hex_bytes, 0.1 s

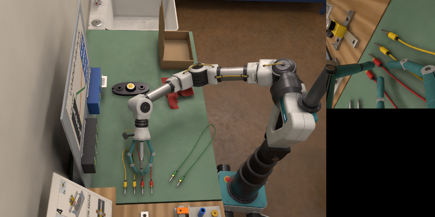R -1 1276 573, 4 66 -75, -3 75 66, 28, tips 0 -20 199, 18 10 200, -18 10 199. Camera 1314, 6 81 59, 100 -7 0

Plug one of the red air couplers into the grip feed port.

7EB7C6879816829809E488007C281A8568318247A7827819
